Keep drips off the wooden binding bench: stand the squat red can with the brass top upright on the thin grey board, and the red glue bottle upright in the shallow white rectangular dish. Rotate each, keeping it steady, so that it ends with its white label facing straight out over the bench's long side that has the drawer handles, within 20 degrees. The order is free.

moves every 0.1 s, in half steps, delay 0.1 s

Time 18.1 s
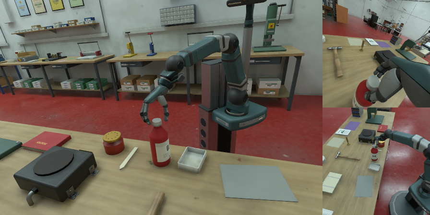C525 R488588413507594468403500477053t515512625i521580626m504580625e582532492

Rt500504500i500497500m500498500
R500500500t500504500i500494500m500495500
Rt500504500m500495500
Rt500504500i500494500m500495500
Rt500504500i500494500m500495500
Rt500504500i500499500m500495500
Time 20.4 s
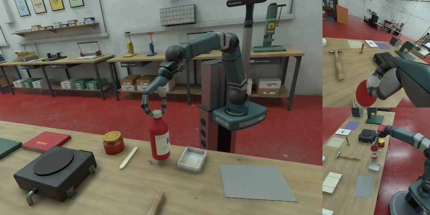C525 R489577412508594468403500476030t515524624i521570625m504569625e583532493

R557486488500490500500i500482495
R569494486500490500500
R577496487498488500500
R579494488500488500500
R575494491500488500500
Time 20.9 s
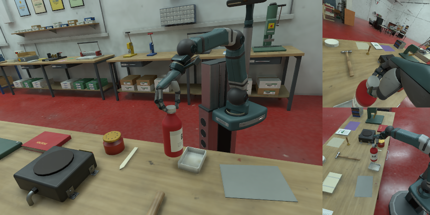C525 R505574409510594469405500468030t514524624i522570625m504569625e591529497

R564496495500490500500
R552496496500492500500
R538502496500494498500
R526508498
R514516498500498500500t505527491
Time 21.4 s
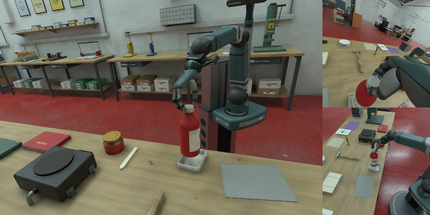C525 R520574408513594470408500460030t514524624i522570626m504569625e599527503

R506518499
hold
R500500502
hold
hold
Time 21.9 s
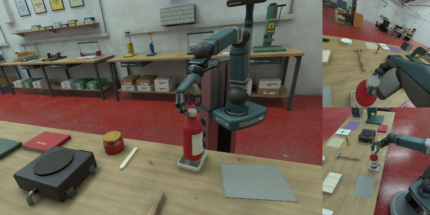C525 R522578407513594470409500459030t516524624i522570626m504569625e600527503

hold
hold
R502492502
hold
hold
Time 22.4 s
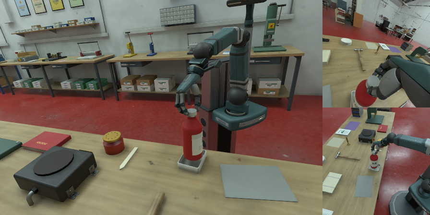C525 R522578407513594470409500459030t516524624i522570626m504569625e600527504

hold
R498494502
R494494503
R495498505500502500500
R498504502
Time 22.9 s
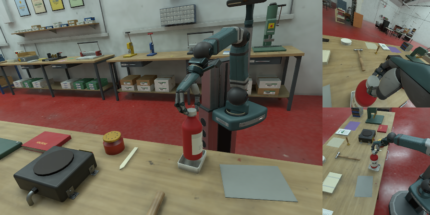C525 R521578408513595470409500460030t516524624i522570626m504569625e599527503

R500506502
R500506502
R500506502
R502506502
R502506502
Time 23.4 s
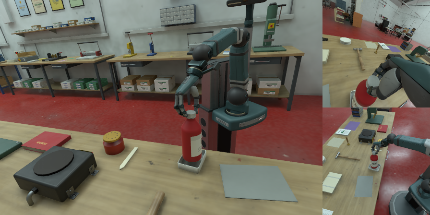C525 R521581408513594470408500460030t516524624i522570626m504569625e599527503

R500506500
R500506500
R500508502
R502508502
R502506502
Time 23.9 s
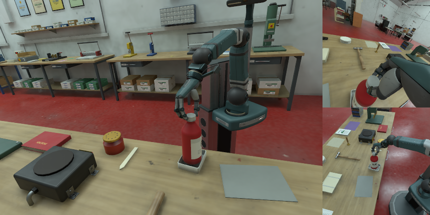C525 R521584408513594470408500460030t516524624i522570626m504569625e599527503

R500506500
R500506500
R500506502
R502506502t503527491i498481494
R502506502
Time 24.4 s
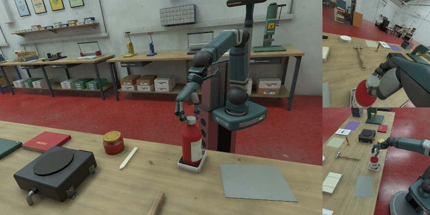C525 R521587408513594470408500460030t516524624i522570626m504569625e599527503

hold
R500494500
hold
hold
R500496502
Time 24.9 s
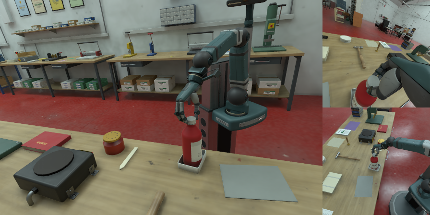C525 R521587408513594470408500460030t516524624i521570626m504568625e599527503

hold
hold
R502496500509488505500t502526492i499482495m501491498
R502498498520474511500t502523493i499484495m501492498
R501498494527460516500t501521494i499485496m501493498
R503498493530452522500t500520494i499486496
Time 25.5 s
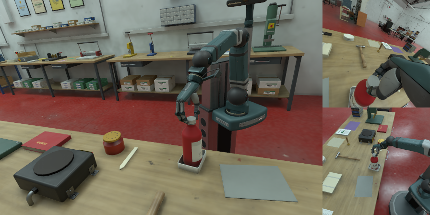C525 R521587408512597478412500452030t517524624i521570625m504568625e598527502

R505498493530446526500
R505498495528444528500t499519495i500487497m501494498
R508500497525444531500t499518495
R508500497521444535500
R508502499518446538500
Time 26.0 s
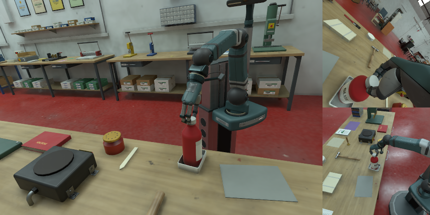C525 R521587407491599505446500416030t517524624i520570625m505569626e596528498

R508504501514448540500t498517496
R508504503513448545500
R508506503509452549500
R509508505504456552500
R509508505500462555500
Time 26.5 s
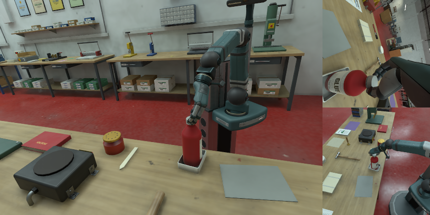C525 R522587407450587503492499400031t516524624i521570625m505569626e601527504

R507508505499470549500
R505508503498478539500
R502506502497488523500i500489497
hold
hold
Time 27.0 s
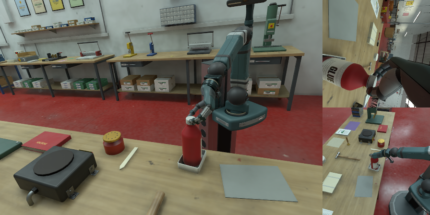C525 R522588408422561487517500401031t516523624i521570625m505570626e606526511

R500498500500500500500
hold
hold
R500498500
R502496500
hold
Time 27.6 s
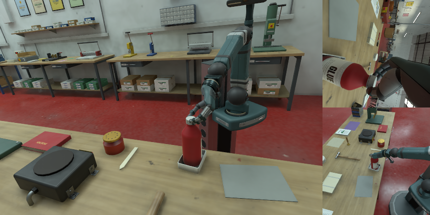C525 R522587408422561486517500401031t516523624i521570625m505570626e606526511

hold
hold
R502496500500500500500
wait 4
R496504501502502498500t499510498i500494499m500496498
R494506501501504494500t500501500i500499500m500499500
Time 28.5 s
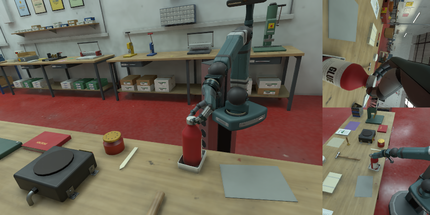C525 R523587408422562486517499401031t516523624i521569625m505569626e606526511

R494506501503504492500t500498500i500502500m500502500
R498504500503504492500t500497500i500504500m500504500
R498504500501504494500t500492500i500510500m500510500
R498498500501504494500t500484499i500517500m500516499
R500484500t500488500i500512500m500513499
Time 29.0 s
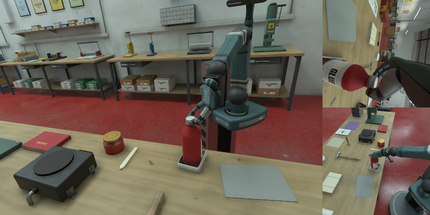C525 R522588408426566490514500401040t516519625i521574625m505574626e605526509

R500470500
R500454500500500500500m500502500
R500442500
R500442500
R500450500
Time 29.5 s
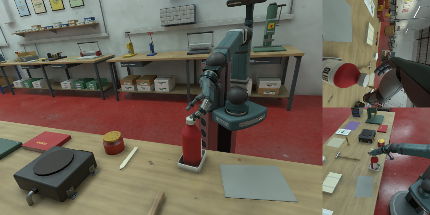C525 R522579408427568491513500401064t516507625i521586625m505587625e606526511

R500470500
hold
hold
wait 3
R500502498
hold
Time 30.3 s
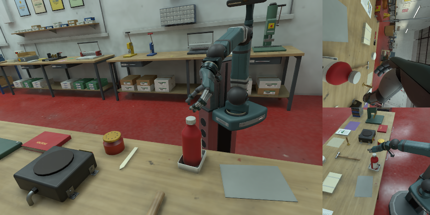C525 R522572408427568491513500401064t516507625i521586625m505587625e607526511

hold
hold
R488504502499504496500t500494500i500507500m499506500
R474508502497510492500t500482499i500518500m499518500
R450514501496518486500i500518499m500519500
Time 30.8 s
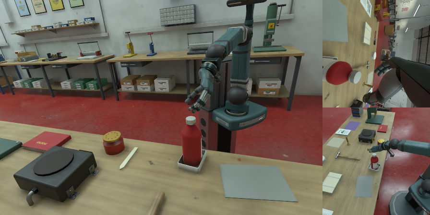C525 R520573408428569492510499401071t516504625i521590626m504590626e606526511

R428518503493526481500t500487498
R402526506490536475500i500503499
R381530516488544471500
R370534525485548470500
R367538532483550470500
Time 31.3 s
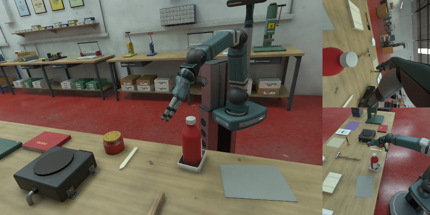C525 R497580410445583505478492403096t515488623i521605625m504606626e594528499

R366542540482550472500
R366544548482550472500
R365544558482552472500
R364544565482552474500
R367544572480552477500
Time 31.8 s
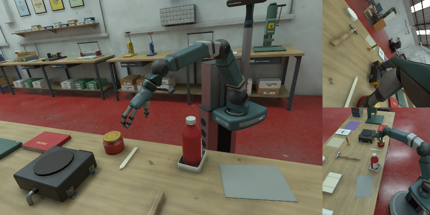C525 R463592422475596510434490426096t515488623i521605625m504606626e571537488

R374542577481552479500
R390538577483546482500
R409534568486538486500
R435530552489528492500
R459524534493518495500
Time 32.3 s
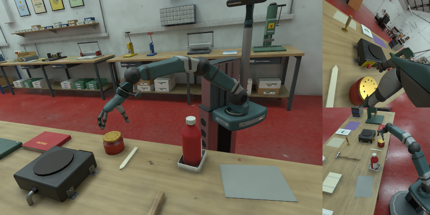C525 R435602440495600501408496461096t515488623i521605625m504606626e546556486

R481516519498508498500
R493510507
hold
hold
hold
R494520501
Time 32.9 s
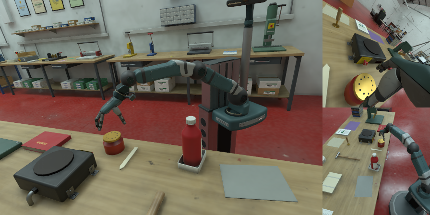C525 R431606443497600499406496466096t515488623i521605625m504606626e542561487

R488542500
R486556498
R490558499500502500500
R494548501
R498536500
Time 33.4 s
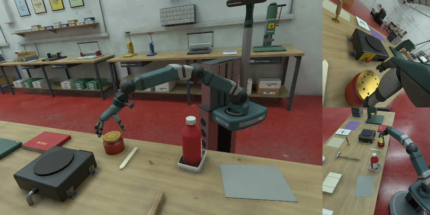C525 R428616443497600499406497466096t515488623i521605625m504606626e539564487

R500518500
R500506500
hold
R500500500500500500500
Rt500509502i500495501m500495500
hold
